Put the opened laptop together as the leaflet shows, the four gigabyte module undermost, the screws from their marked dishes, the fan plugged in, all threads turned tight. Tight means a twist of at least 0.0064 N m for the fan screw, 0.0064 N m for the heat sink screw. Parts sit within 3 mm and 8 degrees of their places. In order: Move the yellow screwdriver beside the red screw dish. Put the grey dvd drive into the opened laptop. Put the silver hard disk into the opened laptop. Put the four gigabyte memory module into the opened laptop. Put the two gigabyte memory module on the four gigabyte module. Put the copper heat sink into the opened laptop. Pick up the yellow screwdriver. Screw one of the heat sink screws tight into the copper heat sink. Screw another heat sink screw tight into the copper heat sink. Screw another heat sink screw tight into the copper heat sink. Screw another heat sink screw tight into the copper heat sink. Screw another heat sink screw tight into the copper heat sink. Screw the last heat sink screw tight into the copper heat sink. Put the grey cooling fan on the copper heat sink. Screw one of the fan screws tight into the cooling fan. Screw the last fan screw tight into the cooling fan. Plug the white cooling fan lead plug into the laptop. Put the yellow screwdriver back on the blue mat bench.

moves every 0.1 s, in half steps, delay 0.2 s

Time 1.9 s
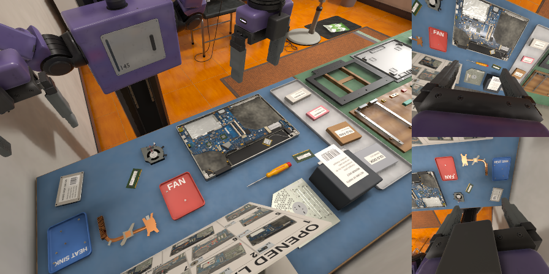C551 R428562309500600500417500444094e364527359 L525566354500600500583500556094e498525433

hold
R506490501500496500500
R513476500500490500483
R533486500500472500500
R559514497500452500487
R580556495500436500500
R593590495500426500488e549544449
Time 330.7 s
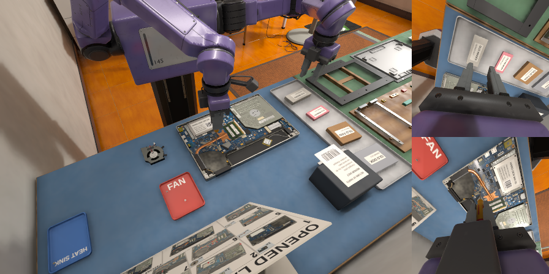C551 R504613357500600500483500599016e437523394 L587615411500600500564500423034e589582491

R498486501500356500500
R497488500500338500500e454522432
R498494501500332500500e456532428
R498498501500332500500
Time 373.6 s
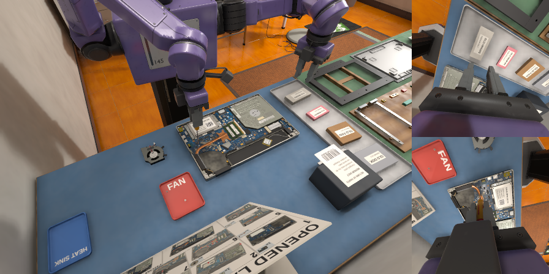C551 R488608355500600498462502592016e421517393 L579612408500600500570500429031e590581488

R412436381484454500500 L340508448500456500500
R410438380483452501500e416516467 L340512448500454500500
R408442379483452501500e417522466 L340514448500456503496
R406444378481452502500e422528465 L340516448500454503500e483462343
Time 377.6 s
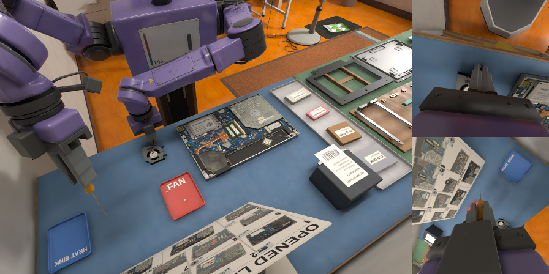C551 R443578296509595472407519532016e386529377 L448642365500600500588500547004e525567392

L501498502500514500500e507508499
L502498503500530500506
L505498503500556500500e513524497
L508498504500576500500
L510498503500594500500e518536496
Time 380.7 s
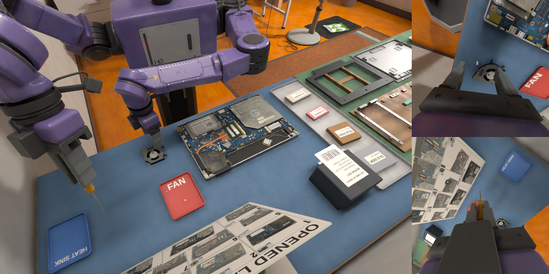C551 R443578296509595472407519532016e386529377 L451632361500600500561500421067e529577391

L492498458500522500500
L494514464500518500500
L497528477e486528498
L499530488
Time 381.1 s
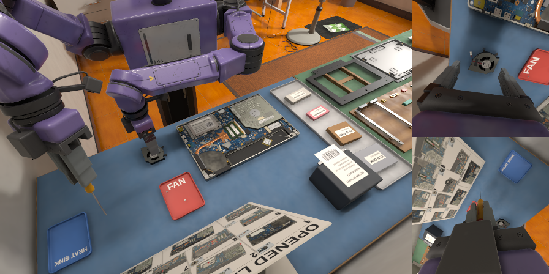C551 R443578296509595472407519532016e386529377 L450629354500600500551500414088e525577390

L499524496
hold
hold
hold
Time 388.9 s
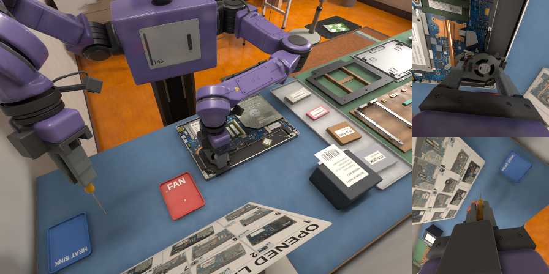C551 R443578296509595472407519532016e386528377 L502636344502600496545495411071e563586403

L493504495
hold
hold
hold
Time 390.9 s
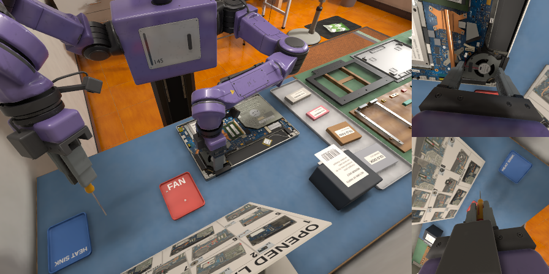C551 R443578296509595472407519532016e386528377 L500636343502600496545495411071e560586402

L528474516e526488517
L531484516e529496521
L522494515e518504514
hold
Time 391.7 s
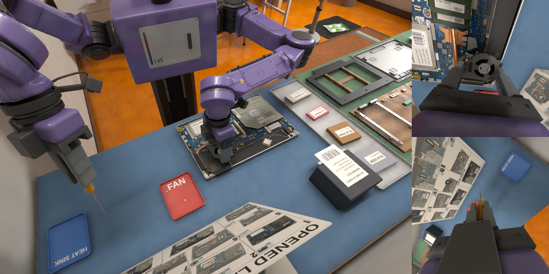C551 R443578296509595472407519532016e386528377 L505631346502600496545495411071e565583405

hold
hold
hold
hold
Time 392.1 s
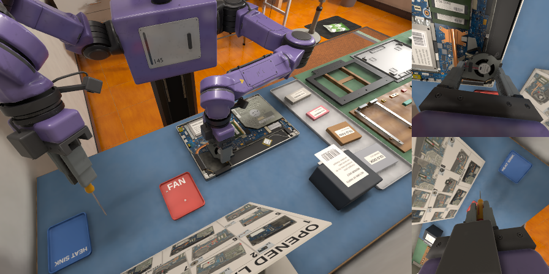C551 R443578296509595472407519532016e386528377 L505631346502600496545495411071e565584405

hold
hold
hold
hold
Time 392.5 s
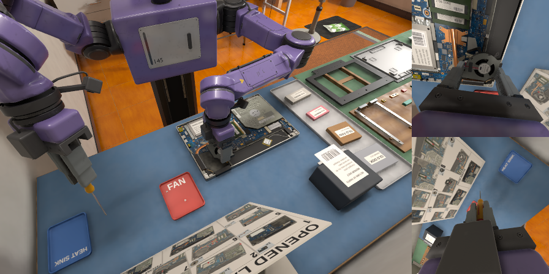C551 R443578296509595472407519532016e386528377 L505631346502600496545495411071e565584405

hold
hold
hold
hold
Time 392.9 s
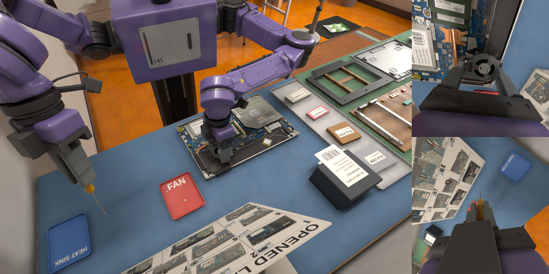C551 R443578296509595472407519532016e386528377 L505631346502600495545495411071e565584405

hold
hold
hold
L500506500
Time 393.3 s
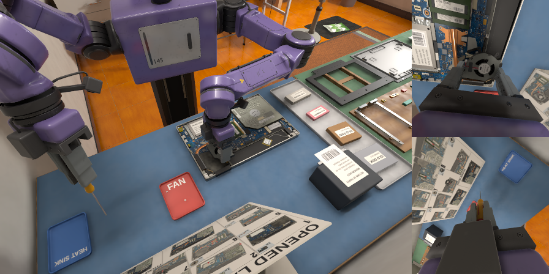C551 R443578296509595472407519532016e386528377 L505631346502600495545495411071e565584405

L499512498
L499520498
L500520500
L500518500
L499514498
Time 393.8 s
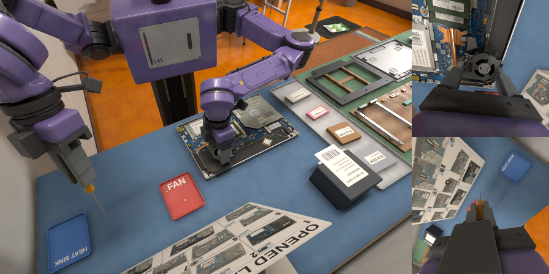C551 R443578296509595472407519532016e386528377 L505633346502600496545495411071e565584405

L496510498
L493508498
L490506497
L489504496
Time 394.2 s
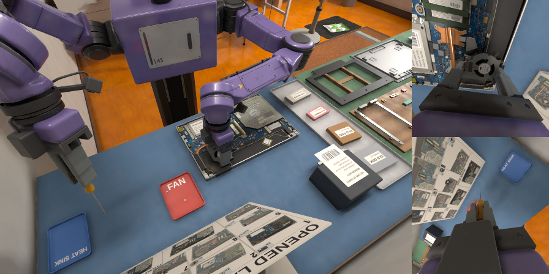C551 R443578296509595472407519532016e386528377 L505635345502600496545495411071e565585405

L482504494
L477504490
L476504489
L479504489
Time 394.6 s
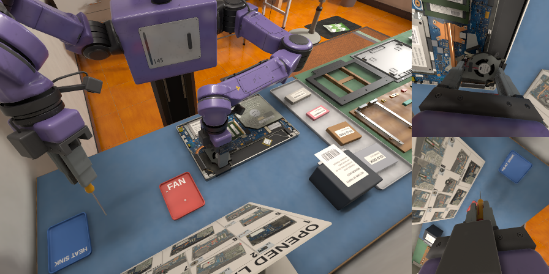C551 R443578296509595472407519532016e386528377 L503636345502600496545495411071e564586404

L487504493e489508493
L493504495
hold
hold
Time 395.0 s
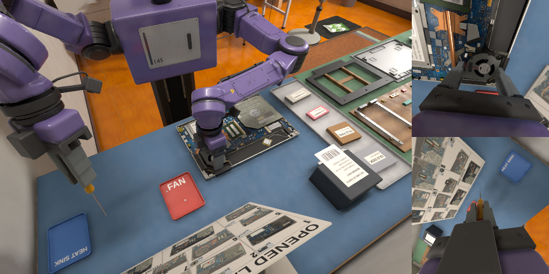C551 R443578296509595472407519532016e386528377 L500637343502600496545495411071e561586402

hold
hold
hold
hold
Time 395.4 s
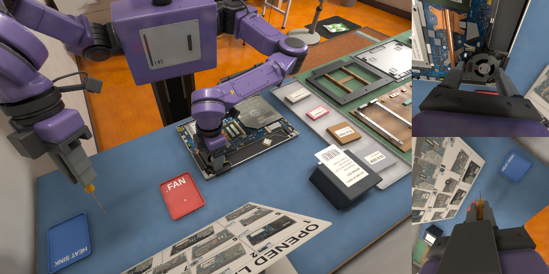C551 R443578296509595472407519532016e386529377 L499637343502600495545495411071e560587402

hold
hold
hold
hold
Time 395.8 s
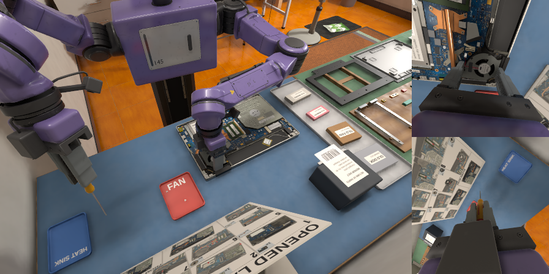C551 R443578296509595472407519532016e386529377 L499637343502600495545495411071e560587402

hold
hold
hold
hold
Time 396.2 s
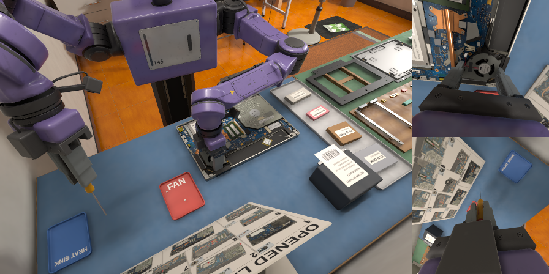C551 R443578296509595472407519532016e386529377 L499637343502600496545495411071e560587402

hold
hold
L499500498
L499502498
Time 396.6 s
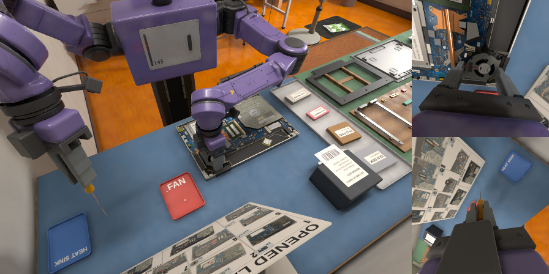C551 R443578296509595472407519532016e386529377 L499637343502600496545495411071e560587402

L498504497
L499506498
hold
L500502500499500498510
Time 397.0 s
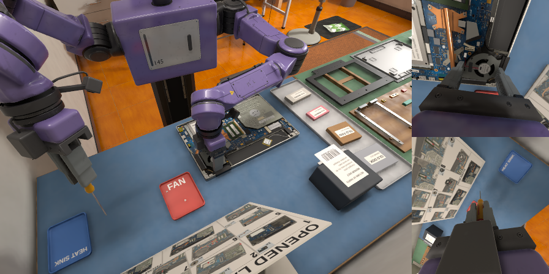C551 R443578296509595472407519532016e386529377 L499638343502600496545495411071e560587402

L500502500499500498507
hold
hold
hold
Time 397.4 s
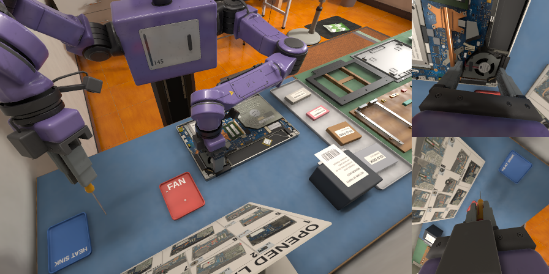C551 R443578296509595472407519532016e386529377 L499638343502600495545495411078e560587401

hold
hold
hold
hold
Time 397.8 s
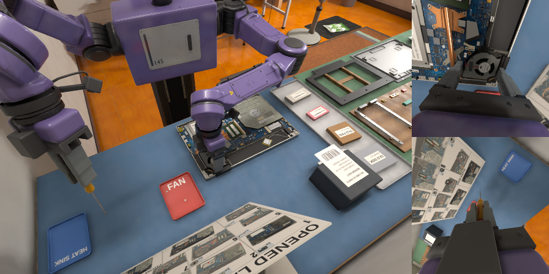C551 R443578296509595472407519532016e386529377 L499638343502600496545495411078e560587401

hold
hold
hold
hold
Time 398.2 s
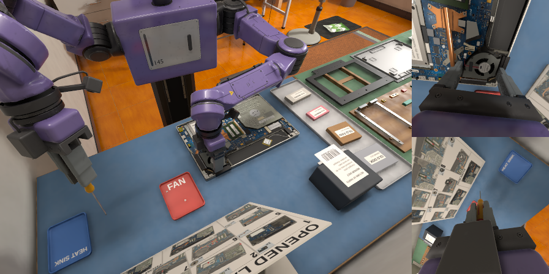C551 R443578296509595472407519532016e386529377 L499638343502600496545495411078e560587401

hold
hold
hold
hold
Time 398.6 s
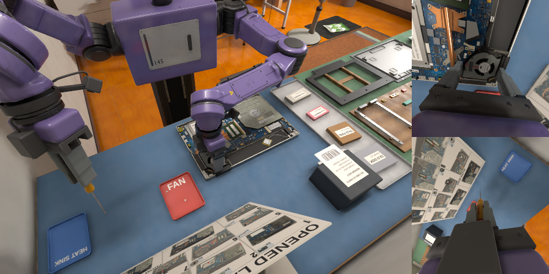C551 R443578296509595472407519532016e386529377 L499638343502600496545495411078e560587401

hold
hold
hold
hold
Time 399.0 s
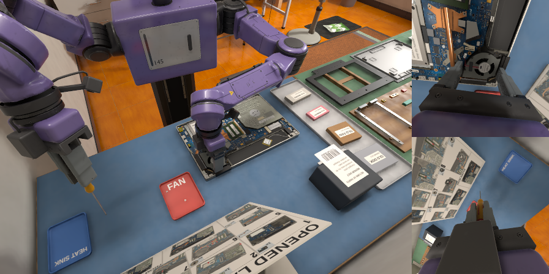C551 R443578296509595472407519532016e386529377 L499638343502600496545495411078e560587401

hold
hold
hold
hold
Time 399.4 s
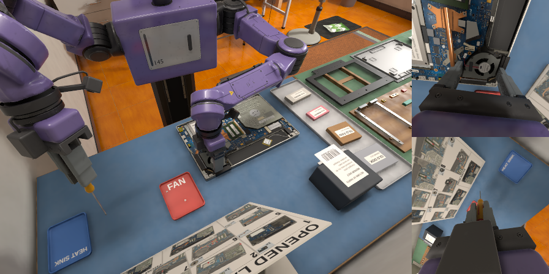C551 R443578296509595472407519532016e386529377 L499638343502600496545495411078e560587401

hold
hold
hold
hold
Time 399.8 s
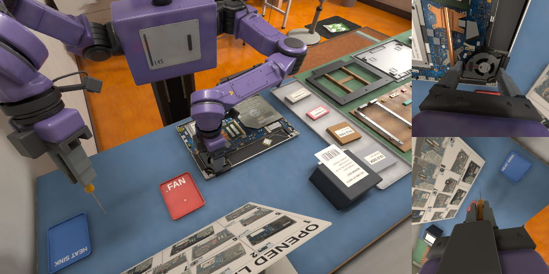C551 R443578296509595472407519532016e386529377 L499638343502600496545495411078e560587401

hold
hold
hold
hold
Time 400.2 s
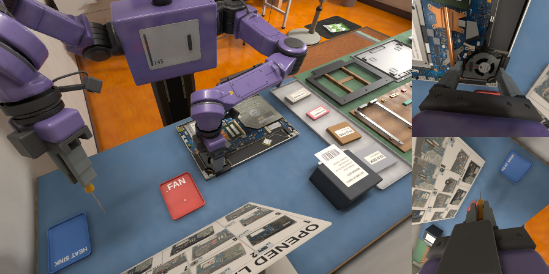C551 R443578296509595472407519532016e386529377 L499638343502600496545495411078e560587401

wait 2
L500498500
L500492500500500500500
L502488499504498502500
L500484497509498505500
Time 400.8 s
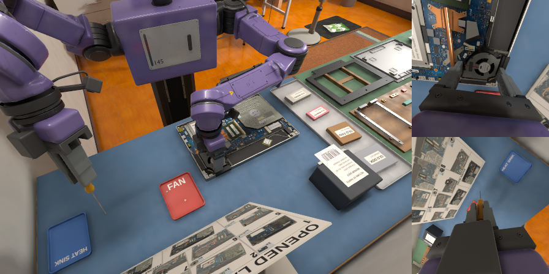C551 R443578296509595472407519532016e386529377 L499638343503600496545495411078e560587401

hold
L499492498
L500496500
L500498500500500500496
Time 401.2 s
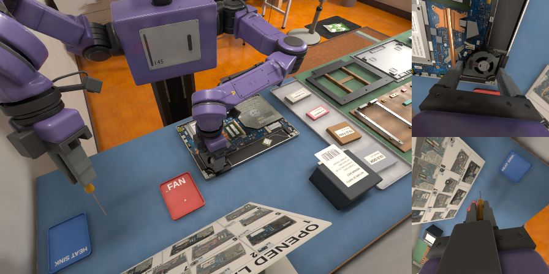C551 R443578296509595472407519532016e386529377 L499636342500600499545499411078e559585401

hold
L500502500500500500496
hold
L500506500500500500496
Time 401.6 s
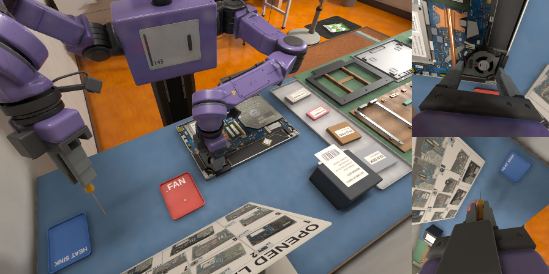C551 R443578296509595472407519532016e386529377 L499635342500600500545500411070e559585401

L501506502
L501508502500500500496
L501510502
L500512500500500500496
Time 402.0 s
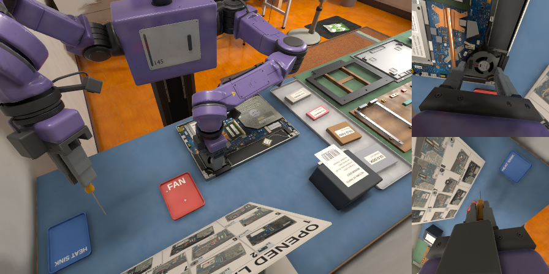C551 R443578296509595472407519532016e386529377 L499636342500600500545500411062e559585401

L500512500
L500512500500498500496e498514501
hold
L500510500500500500496
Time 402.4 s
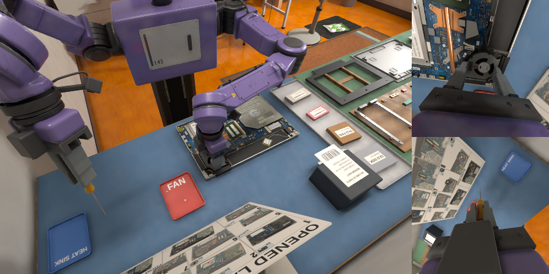C551 R443578296509595472407519532016e386529377 L499637342500600500545500411054e559586401

L500510500500500500500
hold
hold
R506494501499484506500 L502494499
R510488503500468510500 L502480499
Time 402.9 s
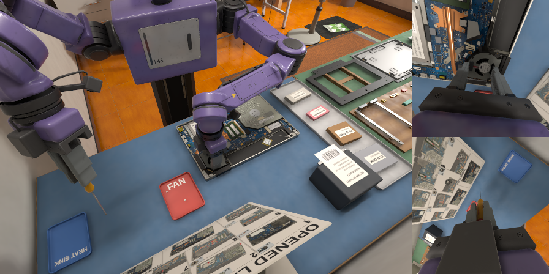C551 R443578296509595472407519532016e386528377 L499637342500600500546500411051e559587401

R516486508499442518500 L502468499
R521490514499420524500e502516483 L503458500
R526498520496394531500e500524477 L512456509
R529504521496376534500e501530472 L528456516
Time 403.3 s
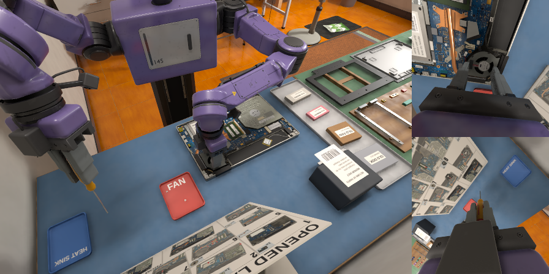C551 R445577296509596473402513514016e387529377 L499635342500600500546500411050e559585401

R533512520497362538500e504532469 L555456531
R536516520498356537500e508532468 L581458545e570482554
R537520522498352537500e510534467 L608460563e589484575
R537522522499352534500e511536469 L627462573e599488593
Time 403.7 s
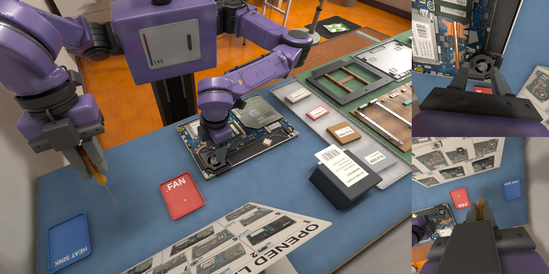C551 R449577299508597477412495452016e387533373 L504628345500600500546499411050e562582403

R537524522499352531500e512538467 L637466580e598490609
R537526522499350528500e514538469 L641470582e591492619
R539528520499350528500e516538469 L642474584e583494625
R539528520500350526500e519540470 L644476585e573496631
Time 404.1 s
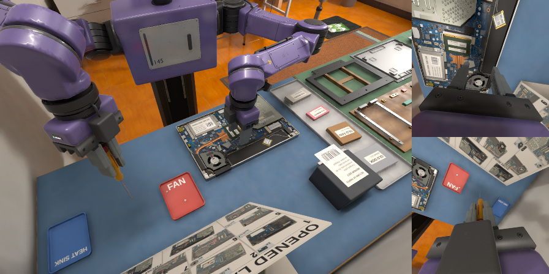C551 R455581303506598482474484405016e389538368 L523622355500600499546499411050e577580415

R539530520500350526500e522542470 L644478585e561498635
R539530520501348524500e523544471 L645480587e549500637
R539532520502348522500e526544472 L644482585
R540534522503348520500e527546473 L642482584
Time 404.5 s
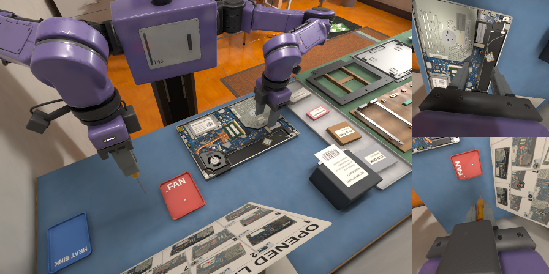C551 R461585306505599486552486416016e391544363 L545618368500600499546499411050e589579435

R540536522504348518500e527550473 L633486578
R540538522504348515500 L618488570
R539540523506348513500 L592492555
R539542523506348511500 L567494539
